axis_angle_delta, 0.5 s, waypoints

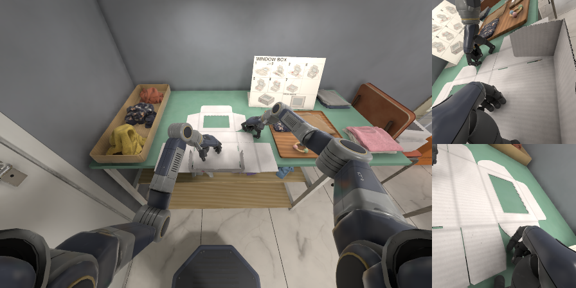R 700 -191 -4, 0 0 -100, 71 71 0, 29, tips 17 16 107, 16 78 107, 6 44 74, -10 40 66, -22 39 60. L 539 24 16, 1 0 -100, -57 82 0, 65, tips 15 -6 125, 20 -87 125, 4 -86 125, -13 -87 122, -28 -90 109. Base. Head 0 49. Camera 109 -1 586, 66 0 -75, 0 -100 0

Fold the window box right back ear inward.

right position: 0.1 0.0 -0.4; rotation: 0.03 0.99 0.12 0.1; gripper: 1.3; thumb: 0.1 0.9 -0.1; index: 0.1 -0.9 0.0; middle: 0.0 0.0 0.0; ring: 0.0 0.0 0.0; little: 0.0 0.0 0.0
left position: -0.1 0.1 -0.8; rotation: -0.22 0.98 0.00 0.4; gripper: 6.7; thumb: 0.0 0.0 -0.1; index: 0.1 0.1 0.0; middle: 0.0 -0.4 0.1; ring: 0.0 0.0 0.0; little: 0.0 0.0 0.0
base: 0.0 0.0 0.0
